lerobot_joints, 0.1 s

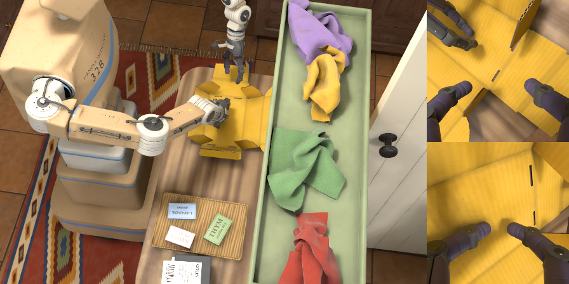R joints 83 5 -109 64 -35 7 80, 491 26 24, 17 53 -83, 25 79 55, 18, tips 0 -16 144, 0 18 146. L joints 89 21 -90 61 -70 17 76, 501 140 97, 2 -43 -90, -56 74 -36, 60, tips 0 39 146, 0 -38 147. Torso joints 467. Base. Camera 581 -974 1646, -6 48 -88, 99 15 1
{"right_j1.pos": 83.1, "right_j2.pos": 5.0, "right_j3.pos": -108.8, "right_j4.pos": 64.2, "right_j5.pos": -35.4, "right_j6.pos": 6.8, "right_j7.pos": 80.1, "right_grip.pos": 14, "right_thumb_x.pos": 0.0, "right_thumb_y.pos": -16.2, "right_thumb_z.pos": 144.2, "right_index_x.pos": 0.0, "right_index_y.pos": 18.1, "right_index_z.pos": 146.4, "left_j1.pos": 88.5, "left_j2.pos": 21.2, "left_j3.pos": -90.2, "left_j4.pos": 60.5, "left_j5.pos": -69.9, "left_j6.pos": 16.6, "left_j7.pos": 76.1, "left_grip.pos": 47, "left_thumb_x.pos": 0.0, "left_thumb_y.pos": 38.7, "left_thumb_z.pos": 145.7, "left_index_x.pos": 0.0, "left_index_y.pos": -37.7, "left_index_z.pos": 146.6, "t1.pos": 467.3, "forward.pos": 0.0, "left.pos": 0.0, "turn_left.pos": 0.0}

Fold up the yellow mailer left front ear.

{"right_j1.pos": 82.1, "right_j2.pos": 4.7, "right_j3.pos": -109.4, "right_j4.pos": 63.1, "right_j5.pos": -35.1, "right_j6.pos": 6.8, "right_j7.pos": 79.7, "right_grip.pos": 37, "right_thumb_x.pos": 0.0, "right_thumb_y.pos": -44.1, "right_thumb_z.pos": 149.8, "right_index_x.pos": 0.0, "right_index_y.pos": 18.5, "right_index_z.pos": 146.5, "left_j1.pos": 84.1, "left_j2.pos": 22.5, "left_j3.pos": -87.5, "left_j4.pos": 49.3, "left_j5.pos": -70.3, "left_j6.pos": 27.6, "left_j7.pos": 78.5, "left_grip.pos": 48, "left_thumb_x.pos": 0.0, "left_thumb_y.pos": 38.8, "left_thumb_z.pos": 145.6, "left_index_x.pos": 0.0, "left_index_y.pos": -38.3, "left_index_z.pos": 146.6, "t1.pos": 466.8, "forward.pos": 0.0, "left.pos": 0.1, "turn_left.pos": 0.0}
